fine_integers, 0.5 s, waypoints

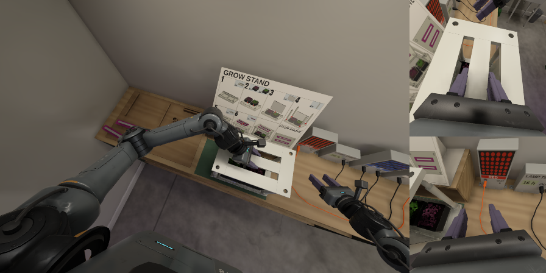R 437 -428 205, 66 24 -71, 34 -94 0, 50. L 405 -137 249, 1 -71 -71, -100 -1 0, 44. Base. Head 20 69. Camera 213 19 854, 34 12 -93, 34 -94 0
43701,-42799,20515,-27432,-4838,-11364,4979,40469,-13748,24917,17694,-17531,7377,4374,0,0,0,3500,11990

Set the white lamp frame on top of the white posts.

43713,-42816,20514,-27428,-4841,-11361,4979,40633,-14085,24741,17689,-17493,7418,3369,0,-8,0,3504,11989
